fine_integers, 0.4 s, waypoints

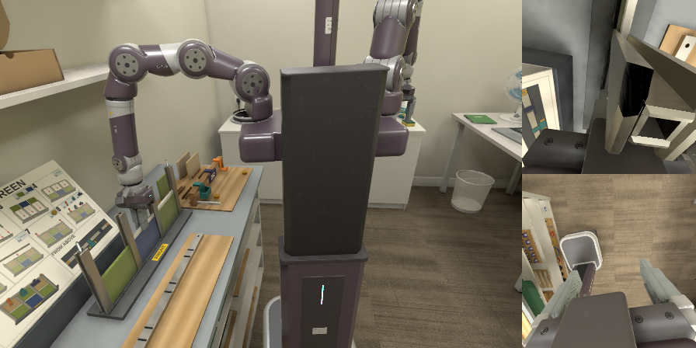R 295 -356 333, 0 0 -100, 0 -100 0, 94. L -48 561 130, -9 2 -100, -16 -99 0, 8. Base. Camera -781 145 683, 88 3 -47, 0 -100 -5
29539,-35639,33251,-31397,-3,18,9400,-4812,56143,12996,-31175,2573,1424,812,0,0,0

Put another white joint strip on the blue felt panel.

29555,-35534,33308,-31411,-1,15,9400,-4820,56166,12647,-31270,2590,1429,2012,11,3,-1
